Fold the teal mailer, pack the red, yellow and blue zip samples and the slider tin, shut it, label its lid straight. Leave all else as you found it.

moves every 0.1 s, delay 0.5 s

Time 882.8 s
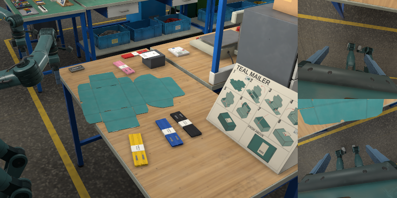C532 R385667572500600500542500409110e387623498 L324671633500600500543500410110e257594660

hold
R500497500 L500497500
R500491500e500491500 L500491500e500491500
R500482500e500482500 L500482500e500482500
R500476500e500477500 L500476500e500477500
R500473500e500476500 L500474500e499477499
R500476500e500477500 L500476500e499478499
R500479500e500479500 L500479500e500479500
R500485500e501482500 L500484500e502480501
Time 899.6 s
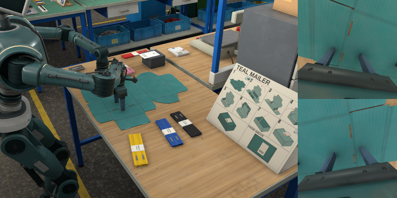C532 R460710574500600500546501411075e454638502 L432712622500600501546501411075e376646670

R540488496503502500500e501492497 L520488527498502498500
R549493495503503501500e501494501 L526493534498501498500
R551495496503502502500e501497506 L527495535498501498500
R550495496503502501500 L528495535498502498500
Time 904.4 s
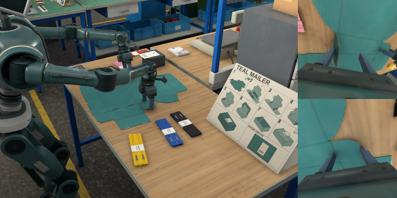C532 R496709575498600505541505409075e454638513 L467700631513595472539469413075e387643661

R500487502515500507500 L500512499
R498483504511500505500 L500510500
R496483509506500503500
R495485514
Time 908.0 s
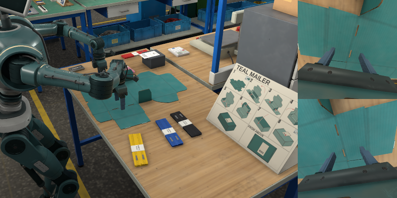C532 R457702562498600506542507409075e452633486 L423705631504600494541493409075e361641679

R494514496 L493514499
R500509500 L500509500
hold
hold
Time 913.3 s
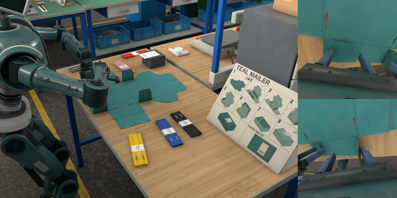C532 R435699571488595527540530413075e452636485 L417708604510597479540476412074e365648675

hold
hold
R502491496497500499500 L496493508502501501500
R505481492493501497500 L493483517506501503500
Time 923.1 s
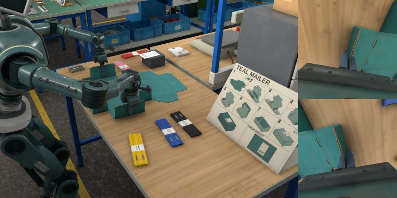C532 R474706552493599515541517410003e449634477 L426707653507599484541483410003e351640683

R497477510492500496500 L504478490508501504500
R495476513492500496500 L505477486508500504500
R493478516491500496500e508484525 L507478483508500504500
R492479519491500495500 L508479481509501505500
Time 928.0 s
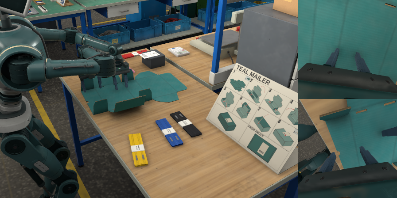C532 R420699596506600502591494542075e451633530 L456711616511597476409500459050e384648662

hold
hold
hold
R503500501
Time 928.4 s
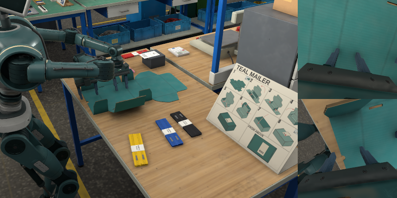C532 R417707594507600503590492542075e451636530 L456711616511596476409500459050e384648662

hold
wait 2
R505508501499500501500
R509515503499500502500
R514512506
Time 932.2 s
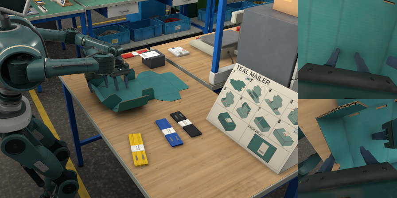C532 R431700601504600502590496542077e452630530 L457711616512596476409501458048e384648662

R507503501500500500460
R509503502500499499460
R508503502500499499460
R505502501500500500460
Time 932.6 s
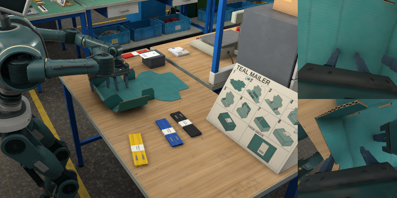C532 R432700601500600500591500542077e451631530 L457711616512596476409501458048e384648662

R503501500500500501460
R502501500500500501466
hold
hold
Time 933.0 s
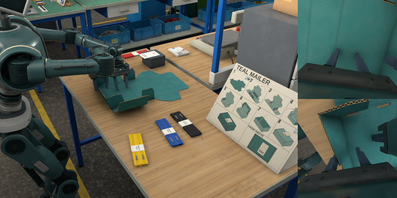C532 R433700601501600500590500544043e451631530 L457711616512596476409501458048e384648662

hold
hold
L501501500500500500500
hold
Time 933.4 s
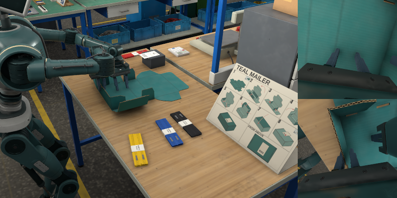C532 R434700601500600500590500544007e451631530 L457711616512596476409501458048e384648662

hold
hold
L500500500
hold
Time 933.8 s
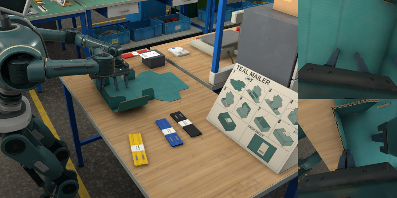C532 R433700601500600500590500544003e451631530 L457711616511596476409500458049e384648661

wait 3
R500503500 L500500500500500500540
R500505500 L500498501500500500540
R500507500 L499486505500500501540
R499509500 L497471510500500501540
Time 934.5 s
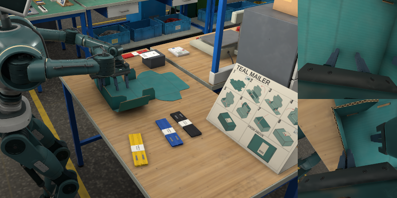C532 R434700601500600500590500544003e452631530 L457711616512596476409501458050e384648662

L499461513501500501540
L502459516502500501533
R500509500500500501500 L506468521506500503500
L508479526510499506500
L511486530513499507500
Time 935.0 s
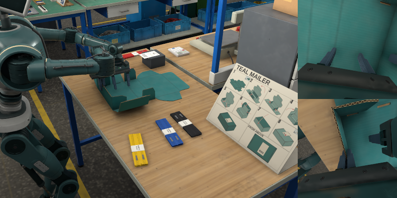C532 R434700601500600500590500543003e451631530 L457705618511597476409500458077e383645663

L513491533514499506500
L514498536510499504500
L514505536505499502500
L510517526502500501500
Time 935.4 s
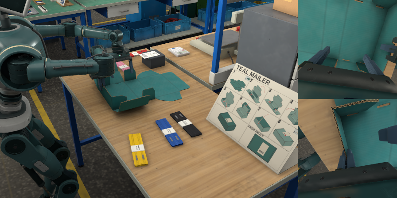C532 R434700601501600500590499543003e451631530 L458691627507599485409500458110e385636664

L506527514e503507495
L503533505
L502533502
L501522500
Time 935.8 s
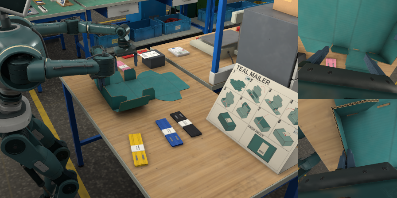C532 R434700601501600500590499543003e451631530 L464689641501600499410500457110e390632659

hold
hold
L501501501
L501501501
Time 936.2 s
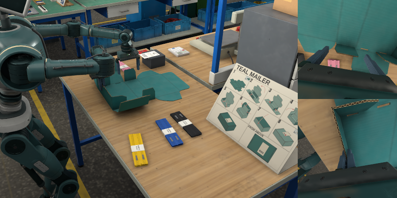C532 R434700601501600500590499543003e451631530 L465701645500600500410500457110e391637657

hold
hold
L501501501
hold
hold
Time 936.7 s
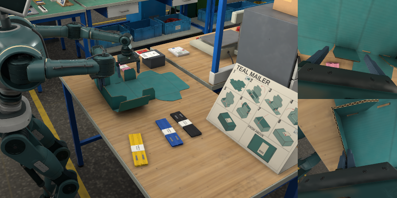C532 R434700601501600500590499543003e451631530 L465703645500600500410500457110e391638657

L501502500
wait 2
L492500496500500500496
L483498492
L482495493
L487492494
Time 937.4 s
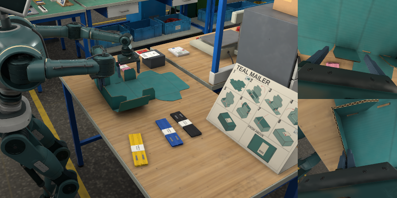C532 R434700601501600500590499543003e451631530 L465704645500600500410500457110e392638656

L488490494499500502500
L487490493
L484491492
L483492491
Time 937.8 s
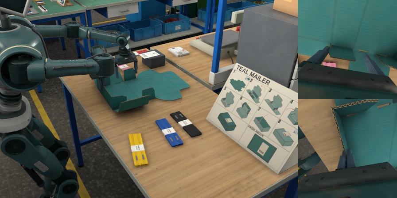C532 R434700601500600500590500544003e452631530 L461702643502600500410502457108e387638661

R501509501 L481493491497500507500
L480494491496500510500
L479495490495501511500e500496501
L478498490495501510500e499497502
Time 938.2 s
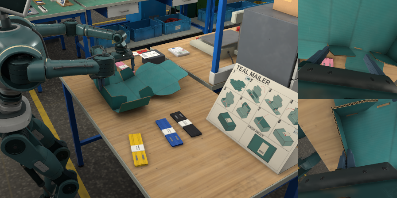C532 R434700601500600500590500544003e452631530 L457696640503600501410503456109e384636665

L478502490496501509500
L478505490497500508500
L478509490497500507500
L478513491498500505500
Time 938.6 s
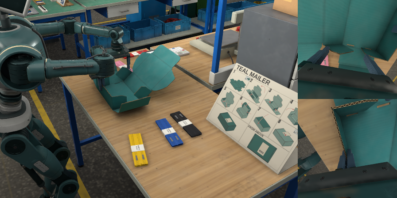C532 R434700601500600500590500544003e451631530 L450691637496600498410495456108e383634667

L480515492499500501500
L484516494501500499500
L489517497502500498500
L494516499502500498500
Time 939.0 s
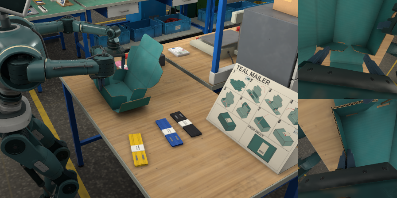C532 R434700601500600500590500544003e451631530 L442690633489599495411488457106e380633669

L496516500501500498500
L496516500500500500500
L497517500
L497517500501500501500
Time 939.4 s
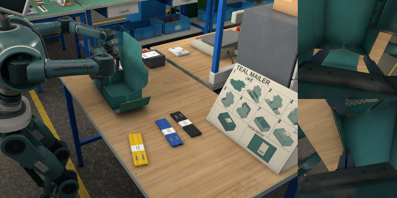C532 R434700601500600500590500544003e451631530 L436692630495600497410495457106e375635673

hold
hold
R502507501500501501510 L497517500500500500494
R502504501
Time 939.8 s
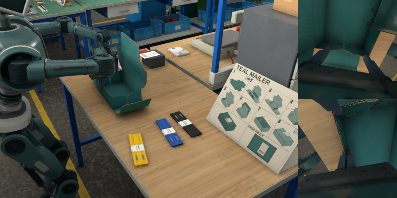C532 R434700601501600501590499544003e452631530 L435693630499600498410498457106e374636674

R501499501
R501490501
R502475501
R504461499499501500500
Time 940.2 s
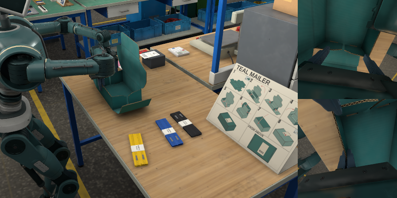C532 R434700601500600501590499544006e452631530 L435693630499600498410498456103e374636674

R510462490499507500500
R516472480500514500500
R523483470500521500500e507486466
R527489463499526500500
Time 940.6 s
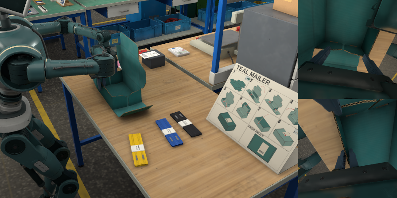C532 R434696601500600501590500543013e452629529 L435693630498600498410498456101e374636674

R529493459499528500500
R528494460500528500500
R528493461500528500500
R529493460499529500500
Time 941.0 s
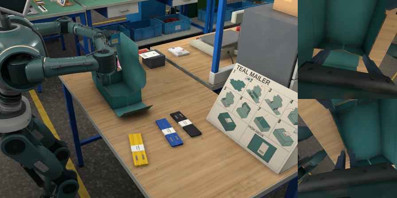C532 R440683593500600501597499526013e455622520 L435693630498600498410498456101e374636674

R528494463499529501500e495495462
R527495466500529501500e494497466
R528496467501530501500e492498466
R527497468501531502500e491497469
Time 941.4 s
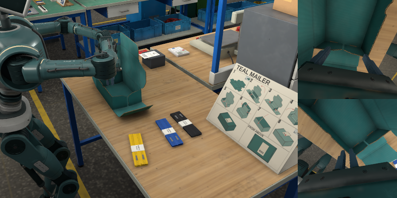C532 R452679576500600501599500484013e456620501 L435693630498600498410498456101e374636674

R526496468501531502500e491501473
R527495468501530502500e490500473
R526501467503525503500
R522508468505518504500
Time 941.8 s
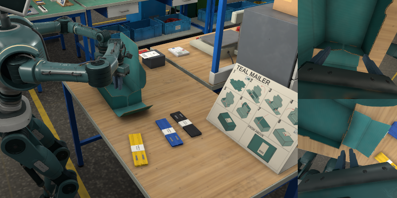C532 R463677560499600502583502444013e453619485 L435693630498600498410498456101e374635674

R517519473510510506500
R512529480514503508500
R504539494518500509500
R498542505520500510500
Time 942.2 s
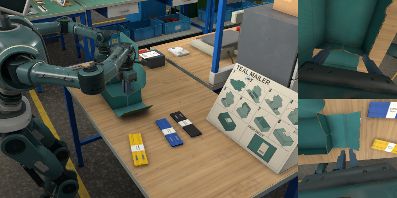C532 R474675546497600506552507415013e449619473 L435693630498600498410498456101e374636674

R498528507513500506500
R500511503
hold
hold
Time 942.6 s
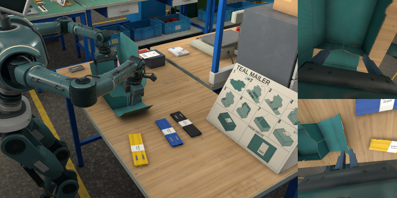C532 R479687537487596526543529414013e443626463 L435693630498600498410498456101e374636674

hold
hold
R500501501
hold
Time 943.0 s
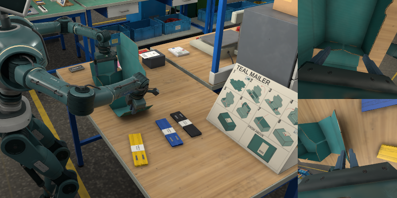C532 R479694539482591537541541418013e442630462 L435693630498600498410498456101e374636674

hold
R501501501
hold
R500502503501500501494
R493509515507500504500
R487515528513500507500e503509506
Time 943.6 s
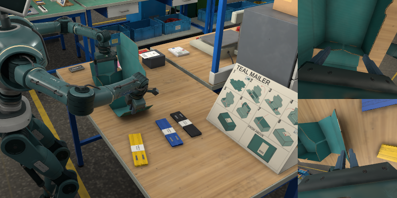C532 R478694539483591536541540418013e442630462 L435693630498600498410498456101e374636674

R485512532513500507497e504510508
R486503530510500505503
R502501499499500500497 L502501499499500499500
L502501499499500500500
R504503495499500500497
hold
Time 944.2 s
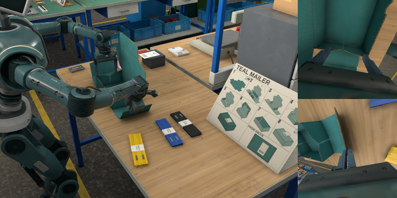C532 R475697546477585547538552424005e443633464 L435693630498600498410497456100e374636674

hold
R499501500500500500528 L501506501
R500498499 L501509501
R503487493499501500500 L501512501
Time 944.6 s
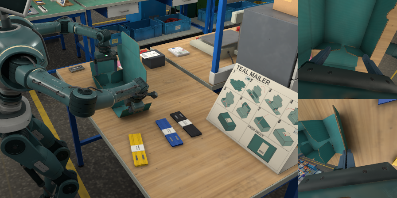C532 R475698546477585547538552424002e443634464 L435692630497600498410496456100e374635674

R507474487 L500515501
R509468483498500499500 L500518502
R511470480 L500520502
R513481479e495490492 L500521502
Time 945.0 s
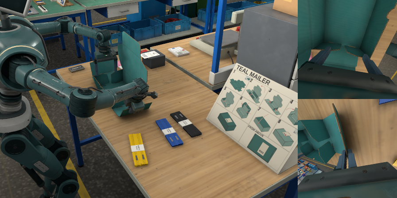C532 R475697546477585547538553424016e442633463 L435692630498600498410497456100e374635674

R512496480
R509502488
R505502497499500500500
hold
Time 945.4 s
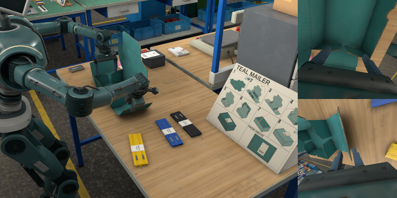C532 R477686540478586546538551423031e440629459 L435693630498600498410497456098e374636673

hold
R501502501
hold
R502510501503500502476 L500520502500500500491
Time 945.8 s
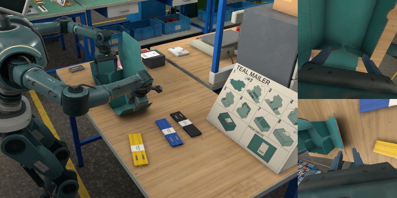C532 R481683533478586546538551423031e439628458 L435693630498600498410497456098e374636673

R503526500508500505500 L501519503
R501537504511500506500 L501518503
R496538511513500506500 L501515503
R492533518511500506500 L501515504
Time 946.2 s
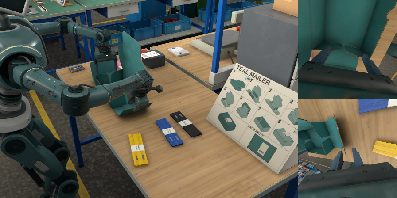C532 R481683533478587545538550422031e439628458 L435693630498600498410497456098e374636673

R490526522507500504500
R490518523504500502500
R491511522e504503507
R494506516
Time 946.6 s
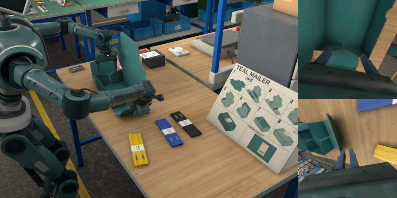C532 R481694534473579555535561429005e439634459 L436693630498600497410497456087e374636673

R497502508 L500515503
hold
R502501501
R502501501
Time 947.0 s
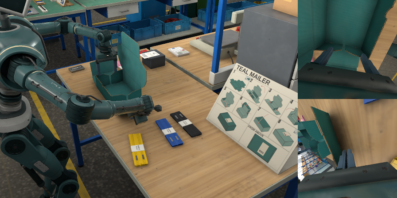C532 R476704542469572563532570436003e441639463 L436693631499600497410498457087e374636673

R500500504
R497498509
R495495514
R495493514
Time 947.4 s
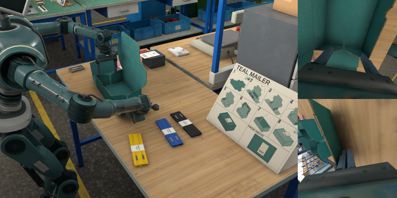C532 R475704545469572562532570436003e441639463 L436693631499600497410498457087e374636673

R495489513499500500500
R494485515498500500500
R493482518
R491481522499500500500
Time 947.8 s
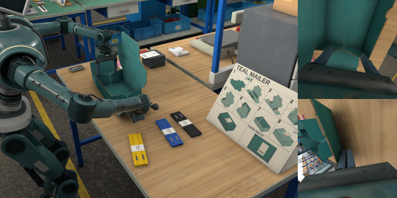C532 R474704548469572563532570436003e441639464 L436693631499600497410498457087e374636673

R489481526500500500500 L500515503
R488482528501500501500
R489483527502500501500e506494508
R490486523502500501500
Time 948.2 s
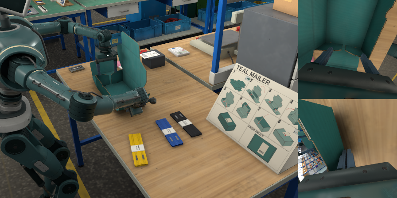C532 R471698553470573561532568435003e442637464 L436693631499600498410498457087e374636673

R494491516502500501500
R498497508
hold
hold
